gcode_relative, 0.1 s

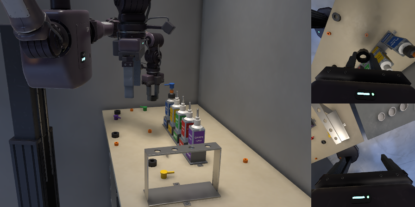R 376 -400 450, 0 0 -100, 0 -100 0, 110. L 359 349 208, 0 0 -100, 67 74 0, 38. Base. Camera 489 -1134 634, -7 95 -29, 100 8 1

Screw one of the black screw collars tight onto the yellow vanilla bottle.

T2 G91 G1 X16.1 Y0.3 Z12.3 A0.0 B0.0 C0.0 S28.2
